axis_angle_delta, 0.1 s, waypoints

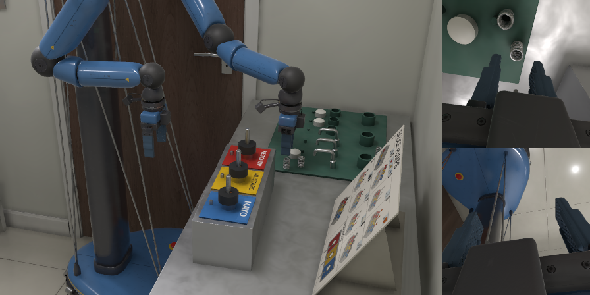R 162 -215 92, 0 0 -100, -1 -100 0, 94. L 546 -105 79, 0 1 -100, -1 -100 -1, 38. Base. Camera 734 -1700 925, -21 86 -47, 97 24 1

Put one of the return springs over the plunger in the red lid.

right position: 0.0 -0.1 0.0
left position: 0.1 0.0 -0.3; rotation: -0.23 -0.83 0.51 0.3
base: 0.0 -0.1 0.0
